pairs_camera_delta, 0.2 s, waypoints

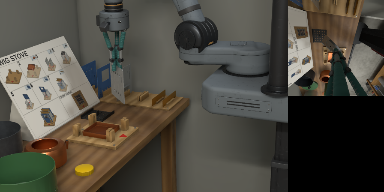R -95 -101 1687, 4 95 32, 92 -16 36, 6. Base. Camera 638, -3 -95 -32

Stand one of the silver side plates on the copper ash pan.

position x=-19 y=+10 z=-41 rotation rx=-0.8 ry=-8.5 rz=-2.9 grip=-6
